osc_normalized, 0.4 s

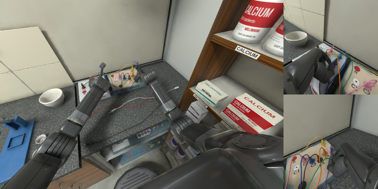R 650 -215 75, 51 47 -72, 68 -73 1, 0, tips 18 40 106, 20 50 107, 7 44 63, -10 42 56, -22 42 51. L 684 21 78, 59 -37 -72, -53 -85 0, 0, tips 19 -41 104, 19 -50 107, 7 -45 63, -10 -42 56, -22 -42 51. Base. Camera 62 -30 572, 62 -25 -74, -37 -93 0

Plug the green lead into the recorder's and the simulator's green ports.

[-0.008, 0.000, -0.016, 0.000, 0.000, 0.000, 1.00, 0.008, 0.025, -0.026, 0.008, -0.019, -0.026, 0.000, 0.000, 0.000, 0.001, 0.007, 0.002, 0.000, 0.000, 0.000, -0.002, -0.005, -0.022, 0.000, 0.000, 0.000, 0.99, 0.000, 0.000, 0.000, 0.000, 0.000, 0.000, 0.000, 0.000, 0.000, 0.000, 0.000, 0.000, 0.000, 0.000, 0.000, 0.000, 0.000, 0.000]
